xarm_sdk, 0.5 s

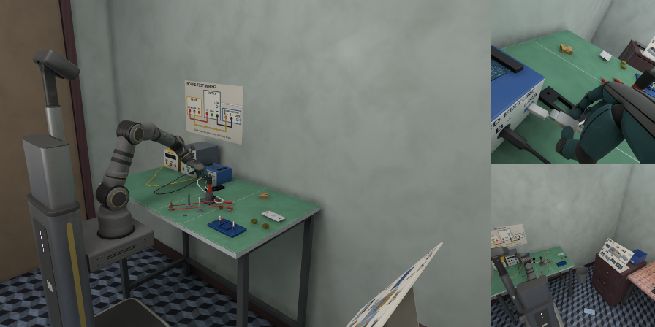R 521 -23 48, 34 0 -94, 0 -100 0, 5, tips 15 26 90, 16 50 92, 6 38 53. Base. Camera -568 -1264 649, 71 63 -30, 67 -74 2
arm.set_servo_cartesian([520.8, -23.0, 48.0, 179.8, -19.9, 0.0])
arm.set_gripper_position(56)
arm.move_thumb(14.9, 26.0, 90.4)
arm.move_index(15.7, 50.3, 91.8)
arm.move_middle(5.7, 37.5, 52.7)
base.move(0.0, 0.0, 0.0)

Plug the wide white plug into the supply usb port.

arm.set_servo_cartesian([520.7, -20.9, 48.2, 179.9, -19.8, -0.1])
arm.set_gripper_position(0)
arm.move_thumb(15.6, 30.0, 88.4)
arm.move_index(15.5, 45.3, 89.8)
arm.move_middle(5.7, 37.5, 53.7)
